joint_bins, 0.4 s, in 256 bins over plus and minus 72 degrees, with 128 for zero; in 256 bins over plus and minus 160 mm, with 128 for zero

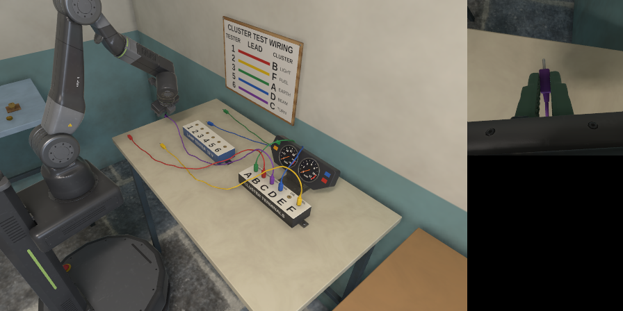R joints 4 34 96 47 49 52, 511 48 71, 19 54 -82, 98 -1 22, 11. Torso joints 419. Base. Camera -137 -973 761, 57 54 -62, 68 -74 -2

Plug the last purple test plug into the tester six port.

144 118 133 123 117 71 1 128 128 128 128
